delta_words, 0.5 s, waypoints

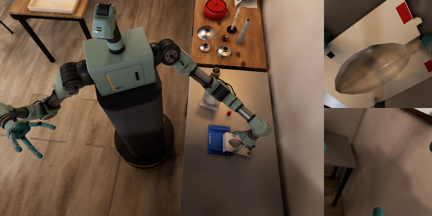R -512 798 246, 84 7 -54, -55 4 -84, 142, tips 0 -82 147, 71 41 147, -71 41 147. L 425 1254 368, -22 97 -9, 95 19 -24, 129, tips 0 72 149, 66 -35 147, -64 -33 148. Base. Camera 1290, -3 90 44, 100 3 0

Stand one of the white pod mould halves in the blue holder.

R left 1 tipaway 0 L left 3 up 22 away 2 tipnear 1 tipright 5 close 21t500489502i475508504m521505503 B500500500
